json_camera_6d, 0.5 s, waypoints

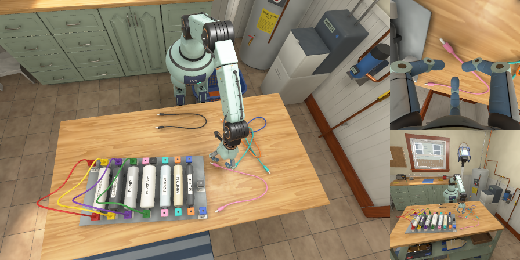R 137 149 894, -7 59 80, 100 2 7, 34, tips 0 -30 134, 20 11 133, -20 12 133. Base. Camera 937, 4 -44 -90
{"arm": {"position": [0.137, 0.149, 0.894], "rotation": [-0.030, -0.808, 0.589, 0.997, 0.016, 0.072], "gripper": 0.034, "thumb": [0.000, -0.030, 0.134], "index": [0.020, 0.011, 0.133], "middle": [-0.020, 0.012, 0.133]}, "base": [0.000, 0.000, 0.000]}

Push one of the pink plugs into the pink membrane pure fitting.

{"arm": {"position": [0.127, 0.138, 0.904], "rotation": [0.487, -0.708, 0.511, 0.869, 0.451, -0.203], "gripper": 0.026, "thumb": [0.000, -0.021, 0.132], "index": [0.017, 0.010, 0.131], "middle": [-0.017, 0.010, 0.132]}, "base": [0.000, 0.000, 0.000]}
